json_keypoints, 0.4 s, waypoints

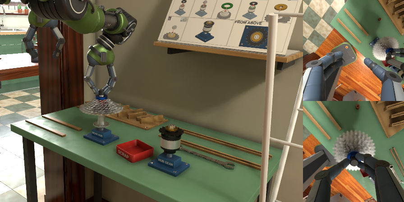R 521 143 172, 0 0 -100, 97 -25 0, 14, tips 0 -17 145, 12 13 147, -12 15 147. L 373 254 285, 0 0 -100, 83 -56 0, 50, tips 0 34 145, 12 -33 147, -12 -33 146. Base. Camera 50 -757 435, 58 76 -28, 80 -60 5
{"right": {"points": [520.0, 143.3, 292.2, 504.2, 147.7, 172.1, 537.1, 139.3, 172.2], "thumb": [0.0, -17.0, 145.4], "index": [11.5, 13.5, 146.5], "middle": [-11.5, 14.6, 147.2]}, "left": {"points": [372.6, 253.7, 404.9, 401.9, 234.8, 284.9, 343.6, 273.8, 285.0], "thumb": [0.0, 34.1, 145.4], "index": [11.5, -33.3, 146.7], "middle": [-11.5, -33.1, 146.5]}, "base": [0.0, 0.0, 0.000]}

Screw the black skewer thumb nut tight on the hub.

{"right": {"points": [519.7, 144.9, 292.5, 513.6, 151.3, 172.4, 527.6, 137.1, 172.6], "thumb": [0.0, -5.3, 141.1], "index": [11.5, 5.9, 143.8], "middle": [-11.5, 4.2, 143.7]}, "left": {"points": [372.5, 253.5, 405.0, 402.2, 234.5, 284.9, 343.1, 273.9, 285.1], "thumb": [0.0, 34.4, 145.4], "index": [11.5, -34.1, 146.7], "middle": [-11.5, -33.8, 146.4]}, "base": [0.1, 0.1, 0.000]}
